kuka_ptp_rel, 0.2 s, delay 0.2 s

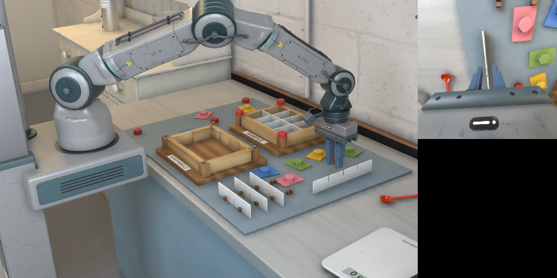R joints 44 62 24 69 -26 54 -18, 613 -335 77, 1 0 -100, -2 100 0, 21. Torso joints 548. Base. Camera -344 -1343 742, 46 80 -39, 85 -52 -5

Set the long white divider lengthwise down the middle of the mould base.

PTP_REL {A1 0.26, A2 1.48, A3 -0.66, A4 0.47, A5 -0.38, A6 -2.00, A7 -0.15}
